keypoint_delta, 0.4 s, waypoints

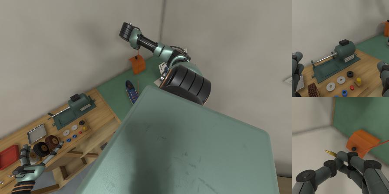R -56 413 746, 19 67 71, -34 73 -59, 0, tips 0 -3 144, 12 2 146, -12 1 145. L -537 574 59, -20 19 96, 97 20 16, 126, tips 0 75 145, 12 -74 147, -12 -74 147. Base. Head -62 57. Camera 1649, 0 84 54, 100 0 0

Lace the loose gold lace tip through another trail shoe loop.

R500478499504488507504490509t500516491i500487494m500488494 L500500500500500500500500500 E501500
